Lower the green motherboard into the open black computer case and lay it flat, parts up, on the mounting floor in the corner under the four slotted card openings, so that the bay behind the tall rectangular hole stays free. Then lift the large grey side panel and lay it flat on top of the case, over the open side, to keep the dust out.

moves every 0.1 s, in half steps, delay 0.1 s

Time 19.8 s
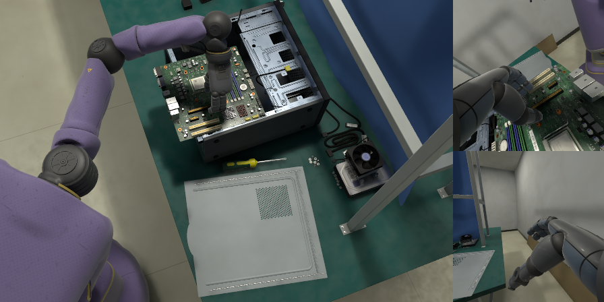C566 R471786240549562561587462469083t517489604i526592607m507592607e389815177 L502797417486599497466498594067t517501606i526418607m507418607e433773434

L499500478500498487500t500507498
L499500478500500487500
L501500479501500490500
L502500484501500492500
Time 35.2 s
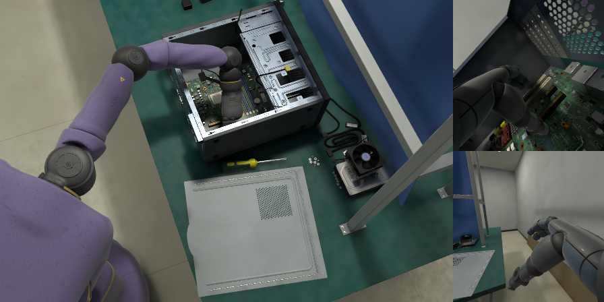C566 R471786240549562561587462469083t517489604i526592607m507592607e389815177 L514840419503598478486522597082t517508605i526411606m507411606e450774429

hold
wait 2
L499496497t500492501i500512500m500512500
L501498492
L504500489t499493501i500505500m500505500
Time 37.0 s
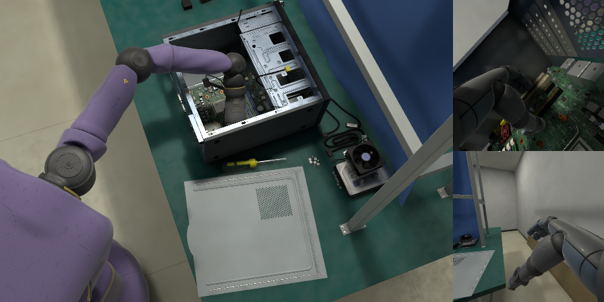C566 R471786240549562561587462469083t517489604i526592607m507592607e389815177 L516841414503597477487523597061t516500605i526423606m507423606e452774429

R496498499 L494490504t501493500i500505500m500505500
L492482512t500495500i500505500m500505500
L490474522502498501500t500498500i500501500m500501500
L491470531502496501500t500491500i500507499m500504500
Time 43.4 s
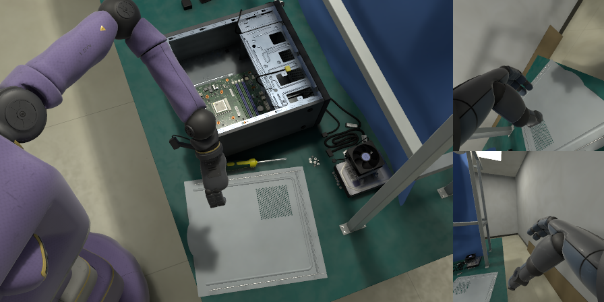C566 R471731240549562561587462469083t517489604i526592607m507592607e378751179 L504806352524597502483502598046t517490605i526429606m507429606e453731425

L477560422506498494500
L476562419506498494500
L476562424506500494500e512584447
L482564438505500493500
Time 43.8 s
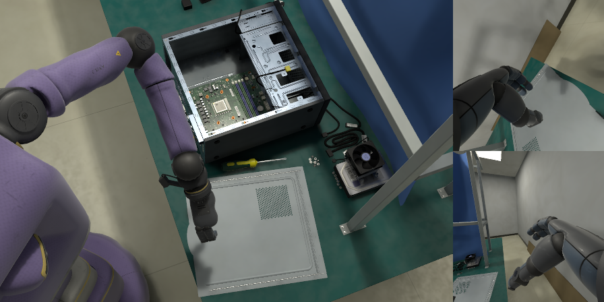C566 R471731240549562561587462469083t517489604i526592607m507592607e378751179 L499820334527596507482498598046t517490605i526429606m507429606e458747414

L486566457504500495500
L491554478
L496538494
L497520501
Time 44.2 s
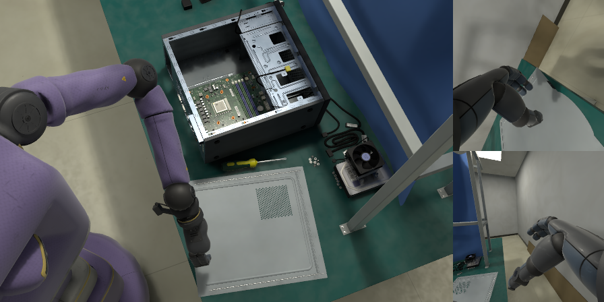C566 R471731240549562561587462469083t517489604i526592607m507592607e378751179 L496834326529595509482496598046t517490605i526429606m507429606e457757407

hold
hold
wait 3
L500496500
hold
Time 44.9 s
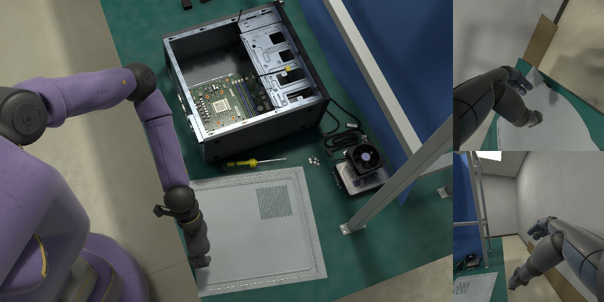C566 R471731240549562561587462469083t517489604i526592607m507592607e378751179 L496835327530595509482496598046t517490605i526429606m507429606e457758407

L499498502
hold
hold
L497512503
L494526504
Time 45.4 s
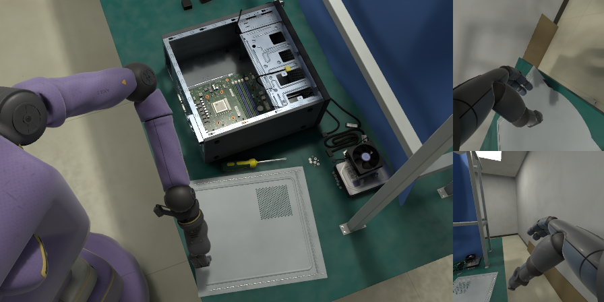C566 R471731240549562561587462469083t517489604i526592607m507592607e378751179 L497836327530595509482496598046t517490605i526429606m507429606e457758407

L494534504
L494534504
L485524501
L473508499
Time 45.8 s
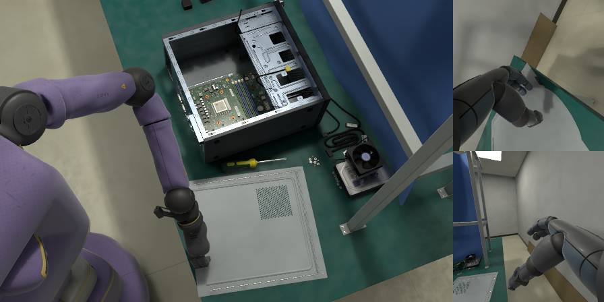C566 R471731240549562561587462469083t517489604i526592607m507592607e378751179 L496843328529595509482496598046t517490605i526429606m507429606e455762405

L460500500
L450500503
L436500501
L426500499
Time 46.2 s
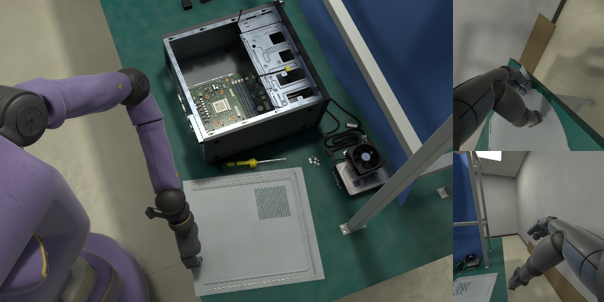C566 R471731240549562561587462469083t517489604i526592607m507592607e378751179 L488844328530595509481497598046t517490605i526429606m507429606e450764408

L422500498
L422502498
L424502498
L422502498
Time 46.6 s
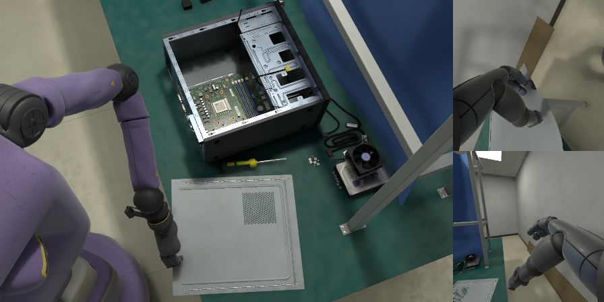C566 R471731240549562561587462469083t517489604i526592607m507592607e378751179 L475844328530595509481497598046t517490605i526429606m507429606e443766412

L420502497499504502500
L426498499
L448476503502504501500i500501501
L468454506505508498500
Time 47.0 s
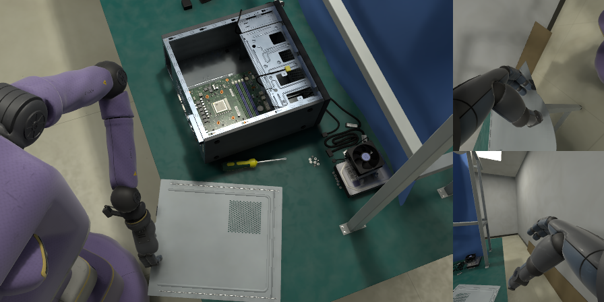C566 R471731240549562561587462469083t517489604i526592607m507592607e378751179 L460843328530595509482497598046t517491605i526429606m507429606e436767415

L487462508512518491500
L494482506517526489500
L494492506520528486500i500500499
L493496508520528486500i500499500
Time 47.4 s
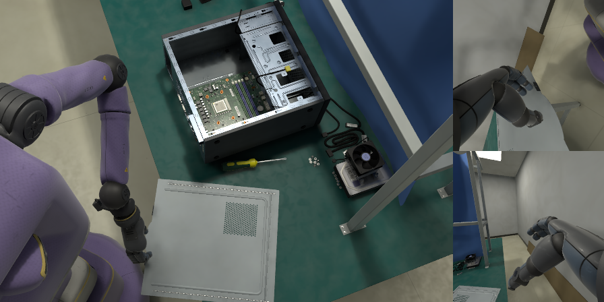C566 R471731240549562561587462469083t517489604i526592607m507592607e378751179 L458837330538592512496488599046t517491605i526429607m507429607e440764416

L490496509518530485500i500499500
L490496511518530485500i500500501
L490498511520528486500i500501500
L490498509520528486500i500501500
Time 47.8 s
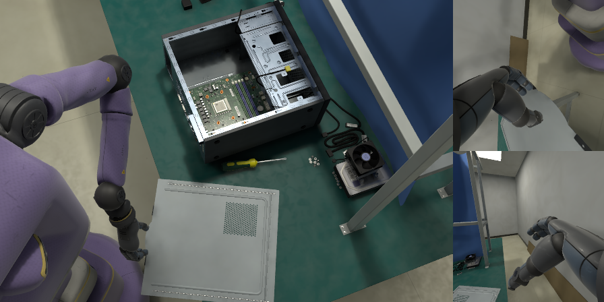C566 R471731240549562561587462469083t517489604i526592607m507592607e378751179 L456836332553584515517472594046t517491605i526429607m507429607e442764415

L490498509518530485500
L490498511519530483500
L489498513521528484500
L489498513520528486500
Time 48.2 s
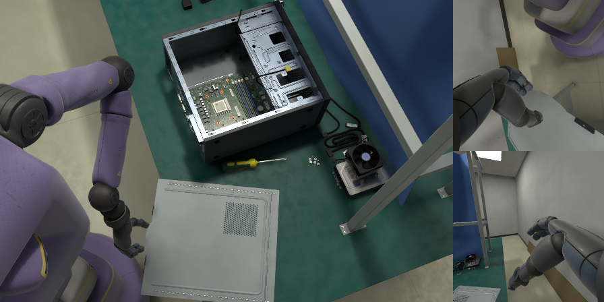C566 R471731240549562561587462469083t517489604i526592607m507592607e378751179 L455836334564575514532458585046t517491605i526429606m507429606e443764414

L490498511520528486500
L490498511518528485500
L489498513518528485500e508498494
L491498514520528486500
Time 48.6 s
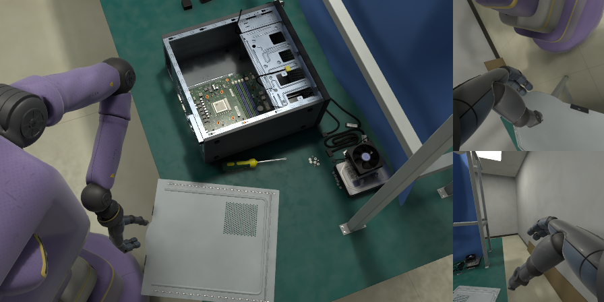C566 R471731240549562561587462469083t517489604i526592607m507592607e378751179 L453836337575566509543442570046t517491605i526429606m507429606e444764413

L491498514520528486500
L489498513518528485500
L489498513518528485500
L492498512520528486500
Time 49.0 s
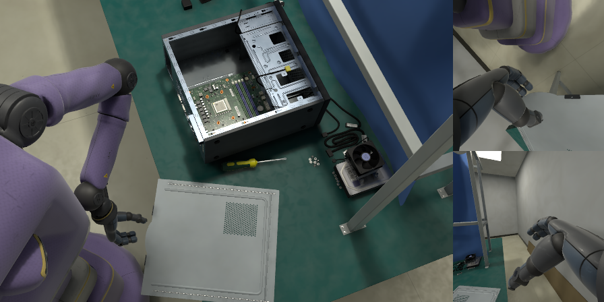C566 R471731240549562561587462469083t517489604i526592607m507592607e378751179 L451836339583556500548429550046t517491605i526429606m507429606e444764413

L492498512520530486500
L491500514520528486500
L492500512519528483500
L492500512518530485500
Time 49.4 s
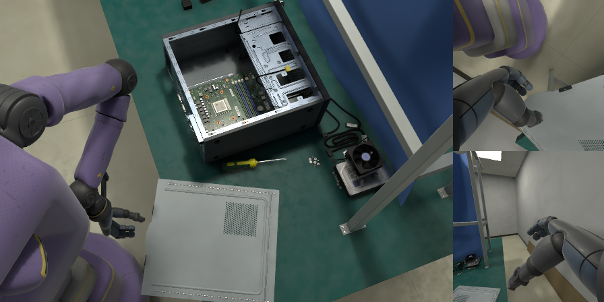C566 R471731240549562561587462469083t517489604i526592607m507592607e378751179 L450836342587547489548417528046t517491605i526429606m507429606e444764413

L492500512520528486500
L494502511520528486500
L493502508518528485500
L493502508518528485500
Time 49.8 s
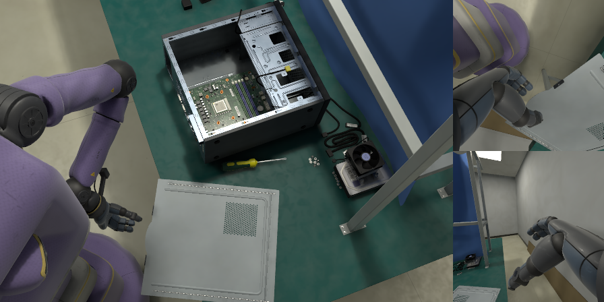C566 R471731240549562561587462469083t517489604i526592607m507592607e378751179 L449836344588540475542409505046t517491605i526429606m507429606e444765412

L495502509518526485500
L494506511515520482500
L492512510504504476500
L490520509496490471500
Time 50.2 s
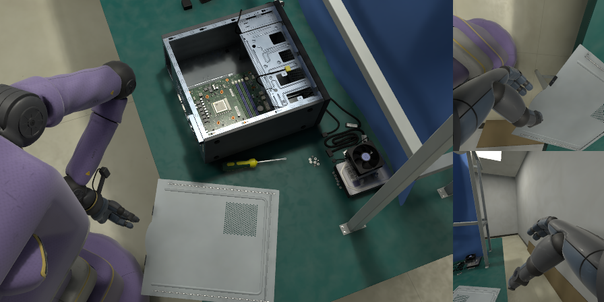C566 R471731240549562561587462469083t517489604i526592607m507592607e378751179 L448838345588531465529405489046t517491605i526429606m507429606e442767411

L490524505492482469500
L494528500490480469500
L496530499491482467500e469548457
L496530499492484469500
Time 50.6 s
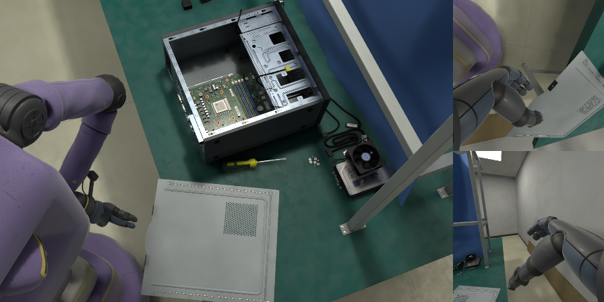C566 R471731240549562561587462469083t517489604i526592607m507592607e378751179 L447843346597507476507400497046t517491605i526429606m507429606e434777404

L496524499492486476500
L498518499495490483500
L500510500497494490500
hold
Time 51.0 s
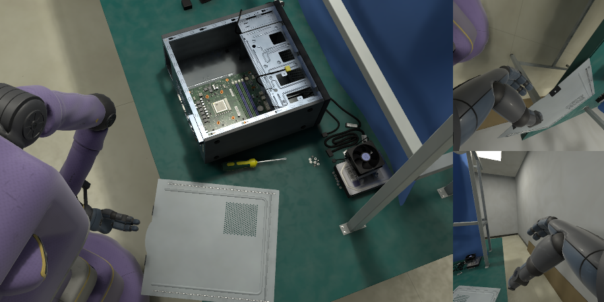C566 R471731240549562561587462469083t517489604i526592607m507592607e378751179 L447848346598490485490400501046t517491605i526429606m507429606e429783398

hold
L497498501
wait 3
L499500502
hold
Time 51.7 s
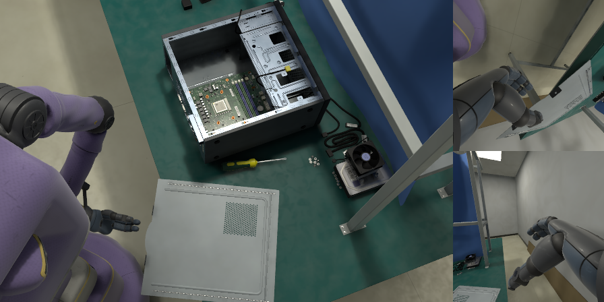C566 R471731240549562561587462469083t517489604i526592607m507592607e378751179 L447848347598490486490401502046t517491605i526429606m507429606e429783398

hold
hold
L507502492500498500500t500495500i500505500m500505500
L519506483500496500500
L536508477500496500500t500495500i500505500m500505500
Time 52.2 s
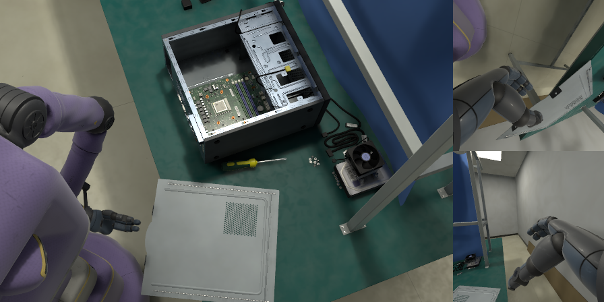C566 R471731240549562561587462469083t517489604i526592607m507592607e378751179 L448849345599490487490401501042t517489606i526431606m507431606e430784396

L547506476500496500500t500496500i500505500m500505500
L554504485500496500500t500496500i500505500m500505500
L558500491t500496500i500505500m500505500
L560498494t500496500i500505500m500505500
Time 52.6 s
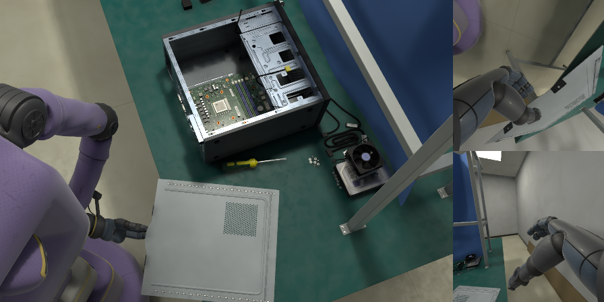C566 R471731240549562561587462469083t517489604i526592607m507592607e378751179 L459851341599490490490401501031t517484606i526438606m507438606e434784393

L557496495t500496500i500505500m500505500
L546498497t500496500i500505500m500505500
L532498499t500496500i500505500m500505500e521492495
L517498500t499496500i500505500m500505500
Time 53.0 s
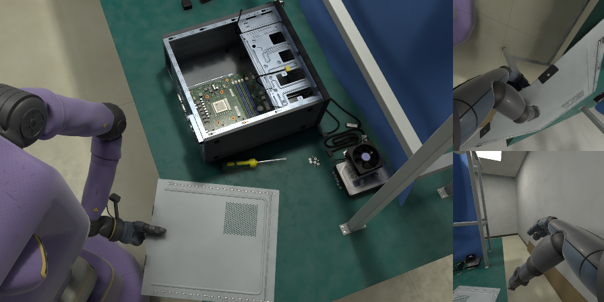C566 R471731240549562561587462469083t517489604i526592607m507592607e378751179 L470851340599490490490401501020t517479606i526444606m507444606e439782393

Lt499496500i500505500m500505500
Lt500496500i500505500m500505500
Lt500495500i500505500m500505500
Lt500495500i500505500m500505500
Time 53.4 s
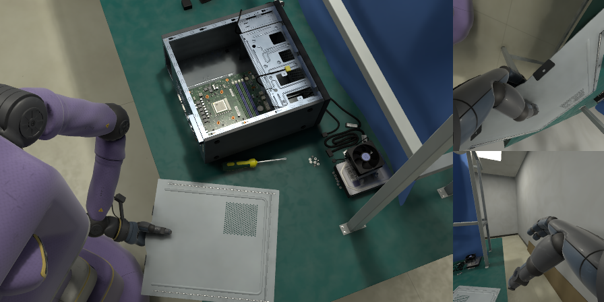C566 R471731240549562561587462469083t517489604i526592607m507592607e378751179 L472851340599490489490401501008t517474606i526451607m507451607e439782392

Lt500495500i500505500m500505500
Lt500495500
Lt500495500
Lt501493498i500505498m500502499
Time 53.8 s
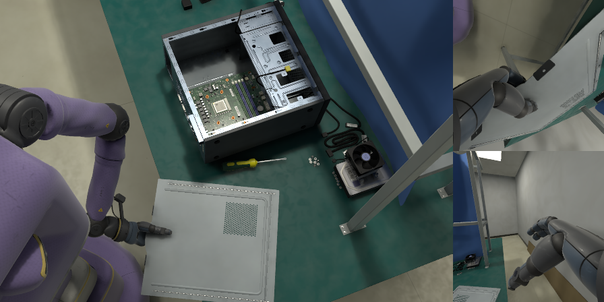C566 R471731240549562561587462469083t517489604i526592607m507592607e378751179 L472851340599490489490401501000t517470606i526455607m507455607e439782392

Lt502479491i500513492m500507496
L500498500t504468482i500521486m500512493
Lt505466480i500522484m500513493
L498496499i500523484m500513493
L497484501499500496500
L498468499500500489500
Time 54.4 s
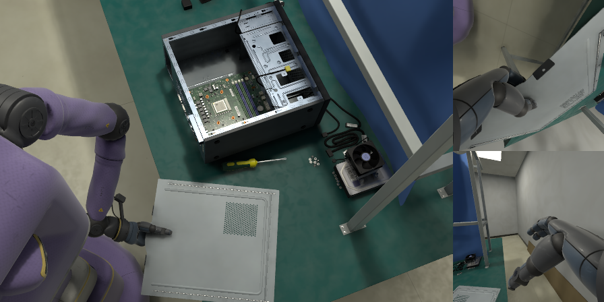C566 R471731240549562561587462469083t517489604i526592607m507592607e378751179 L472850340599489490489401502000t517467605i526456606m507456606e439781393

L498450499500500483500
L500436500497500478500
L502428501497500473500
L502426501497500471500
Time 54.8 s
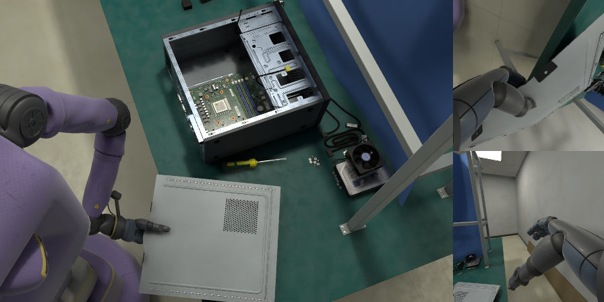C566 R471731240549562561587462469083t517489604i526592607m507592607e378751179 L472838340597478490478403502000t517466605i526454606m507454606e440779396

L500438500497500473500t504469482i500525483m500516492
L501456498497500480500
L500478500498500487500
L500490500
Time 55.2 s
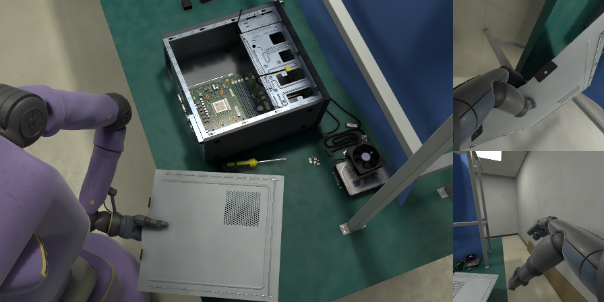C566 R471731240549562561587462469083t517489604i526592607m507592607e378751179 L472828340594467490467406504000t517466605i526455606m507455606e441778398

hold
hold
hold
L509476510499496496500
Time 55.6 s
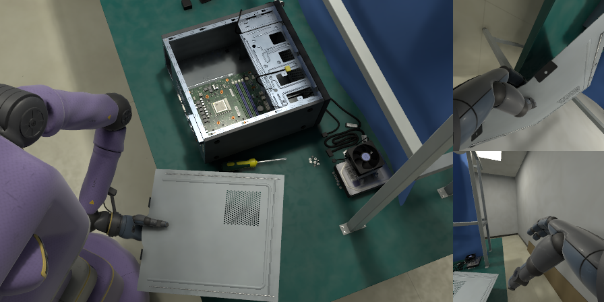C566 R471731240549562561587462469083t517489604i526592607m507592607e378751179 L472828340594467490467406503000t517466605i526455606m507455606e440778398

L523456519499492496500
L538434530498486495500e525468524
L545420539497482497500
L546420557499480497500
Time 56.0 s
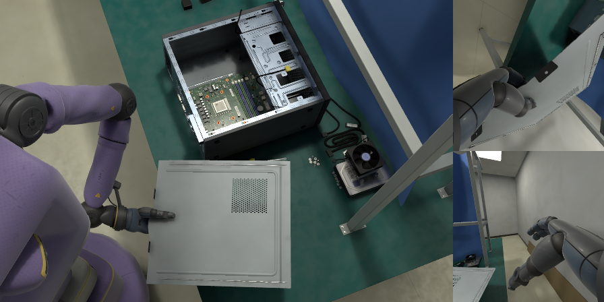C566 R471731240549562561587462469083t517489604i526592607m507592607e378751179 L480816346595469499469405501000t517466605i526455606m507455606e445771404

L535434574499480497500
L521452590499480496500
L508470598499482496500
L499482604499482496500
